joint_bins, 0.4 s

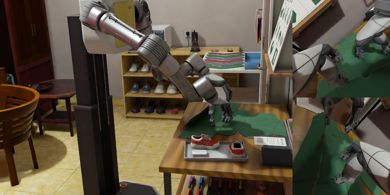R joints 67 34 -111 86 22 -14 62, 606 -16 18, 1 1 -100, 51 86 1, 62, tips 12 11 134, 25 88 136, 7 90 136, -11 92 131. L joints 12 14 -39 108 -13 -75 46, 576 108 87, 13 -1 -99, -99 -1 -13, 65, tips 12 -12 134, 25 -94 136, 6 -93 135, -11 -94 131. Torso joints 900. Base. Camera 1005 -1644 673, -41 86 -30, 91 42 -5

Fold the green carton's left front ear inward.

128 128 128 128 128 128 128 161 128 128 128 128 130 127 128 128 127 128 128 128 104 165 126 171 153 164 103 167 127 134 128 128 128 128 128 128 128 128 128 128 129 128 128 128
